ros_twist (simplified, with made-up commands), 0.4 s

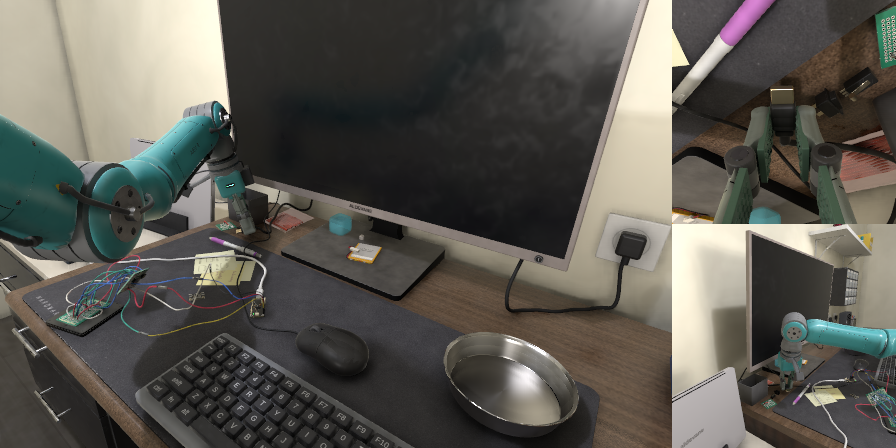R 969 377 35, 23 -17 -96, 62 78 1, 15. Camera 437 -256 387, 74 54 -39, 60 -80 3

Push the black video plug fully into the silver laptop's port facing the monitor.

twist: {linear: {x: -0.020, y: 0.020, z: 0.062}, angular: {x: 0.10, y: -0.39, z: -0.22}}
gripper: {position: 0.000}
